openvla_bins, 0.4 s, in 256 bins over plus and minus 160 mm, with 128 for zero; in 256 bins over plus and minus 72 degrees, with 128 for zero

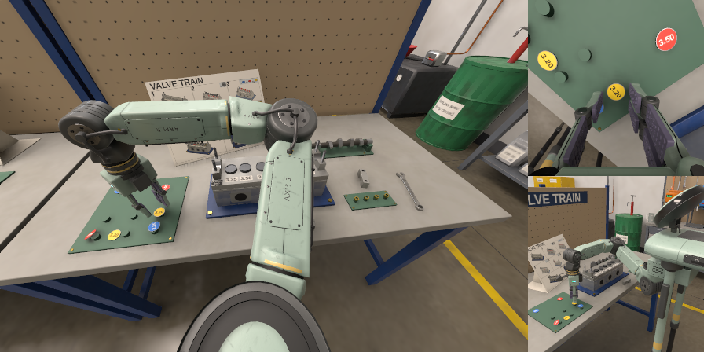R -309 81 494, 0 71 71, 53 -60 60, 38. Base. Head -7 45. Camera 461, 0 -71 -70

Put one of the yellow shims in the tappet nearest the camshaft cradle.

128 138 138 128 128 128 80 128 128 128 128 128
